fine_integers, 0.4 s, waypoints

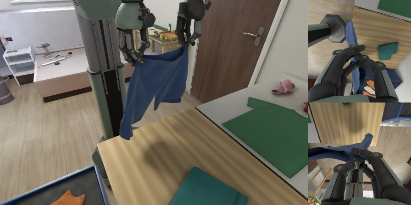R 492 -117 406, 1 0 -100, -1 -100 0, 0, tips 0 2 142, 23 -10 141, 0 14 150, -23 -9 141. L 490 107 409, 1 0 -100, 100 -1 1, 0, tips 0 -4 140, 23 4 141, 0 -17 149, -23 4 142. Base. Camera 910 -364 594, -65 48 -59, 60 80 0
49213,-11669,40567,-31384,155,-133,0,0,236,14163,2303,-985,14139,0,1447,15045,-2303,-852,14106,48977,10719,40915,22230,22103,76,0,0,-350,13991,2303,393,14142,0,-1737,14943,-2303,380,14172,0,0,0

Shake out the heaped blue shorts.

49079,-11707,40654,-31398,150,-170,0,0,1605,13267,2303,-998,14136,0,-917,14048,-2303,-923,14053,48862,10696,40993,22212,22098,105,0,0,-1365,13370,2303,311,14133,0,564,14036,-2303,374,14178,3,-23,-1
